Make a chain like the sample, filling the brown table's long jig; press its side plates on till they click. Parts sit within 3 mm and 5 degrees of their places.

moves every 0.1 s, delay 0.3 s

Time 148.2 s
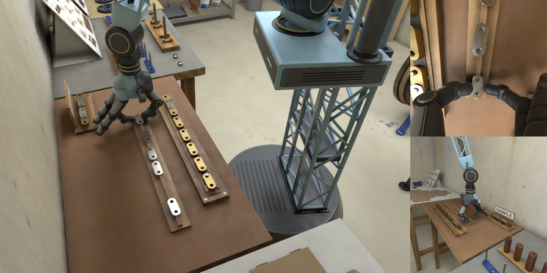C542 R446662452498600499409497459019t500478658i530625657m500520661r470622659e497488451

R501499500t500500498i500497503m500497497r500499500
R501494500i500495504m500497497r500498502
R503487500t500503499i500494505m500497499r500497502
R514483500500501500500i500495504
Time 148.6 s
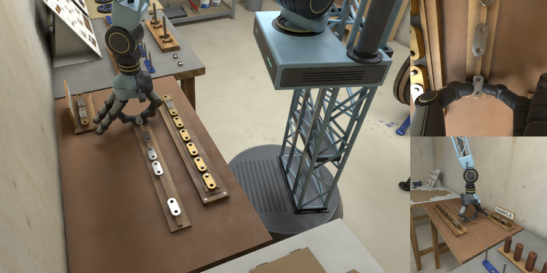C542 R446662452498600499409497459015t500479658i530625657m500517661r470622660e497488451

R526482500i500494505r500499500
R537486500501501500500i500494504
R544492499501501499500
R544498499500502499500
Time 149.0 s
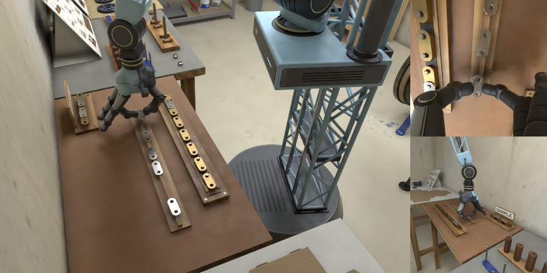C542 R450656452497600499408497460015t500479658i530618662m500517660r470614666e501484452

R540500499i500497502m500496498
R531502500e510495498
R521503499e506498496
R510502499e502500498
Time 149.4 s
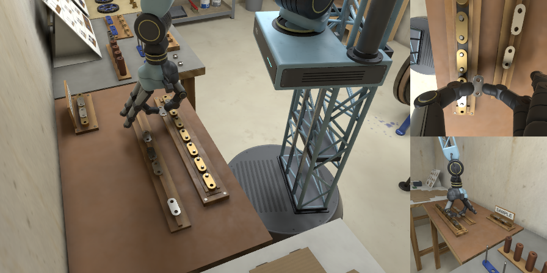C542 R468654452498600499407497462015t500479658i530613666m500517661r470611668e511477453

hold
hold
R500500500
R500501501
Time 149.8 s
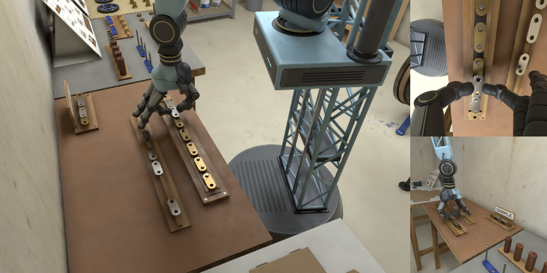C542 R475654452498600499407498462014t500479658i530610668m500517661r470611668e514475453

R500503501500501501500
R501505500500501502500
R501506500499501502500
R500506500
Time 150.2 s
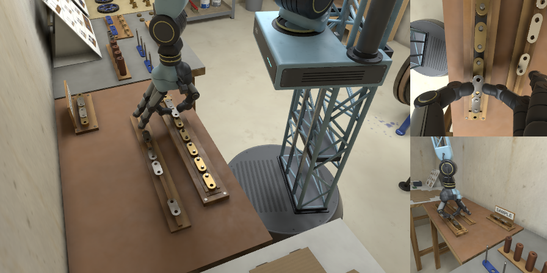C542 R475655452498600499407498462014t500479658i530610668m500517661r470611668e513476453

hold
hold
hold
hold
